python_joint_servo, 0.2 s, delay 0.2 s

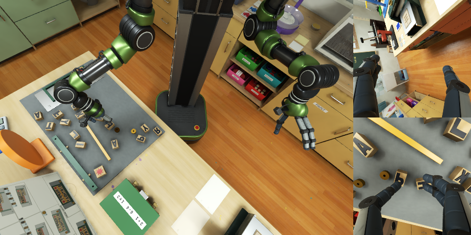R joints 53 7 69 31 -100 52, 346 -485 69, -1 -2 -100, -28 -96 2, 45, tips 0 -32 145, 12 30 147, -12 31 147. L joints 10 -12 124 0 -100 -1, 495 295 301, 77 14 -62, -61 -9 -78, 126, tips 0 75 145, 12 -74 147, -12 -74 147. Torso joints 816. Base. Camera 679 -203 869, -41 10 -91, 2 99 10
right.servo_j([0.925, 0.128, 1.208, 0.537, -1.753, 0.915])
right.gripper.move(0.045)
right.move_thumb(0.000, -0.032, 0.145)
right.move_index(0.012, 0.030, 0.147)
right.move_middle(-0.012, 0.031, 0.147)
left.servo_j([0.177, -0.215, 2.166, -0.007, -1.747, -0.014])
left.gripper.move(0.126)
left.move_thumb(0.000, 0.075, 0.145)
left.move_index(0.012, -0.074, 0.147)
left.move_middle(-0.012, -0.074, 0.147)
torso.move(0.816)
base.move(0.000, 0.000, 0.000)

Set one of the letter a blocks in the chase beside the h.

right.servo_j([0.724, 0.042, 1.308, 0.719, -1.237, 1.620])
right.gripper.move(0.046)
right.move_thumb(0.000, -0.031, 0.145)
right.move_middle(-0.012, 0.032, 0.147)
